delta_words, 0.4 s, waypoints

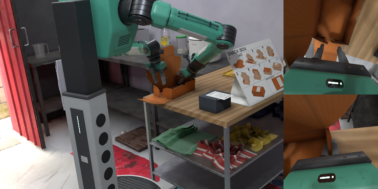R 188 595 1958, -48 72 49, 71 0 70, 9. L 52 523 1767, 15 97 18, 75 1 -66, 46. Base. Camera 629, -3 32 95, 100 10 0

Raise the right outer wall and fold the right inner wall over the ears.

R right 26 down 4 near 28 tipaway 1 cw 16 close 4 L left 38 up 3 away 6 tipnear 3 cw 1 tipright 4 B500500500
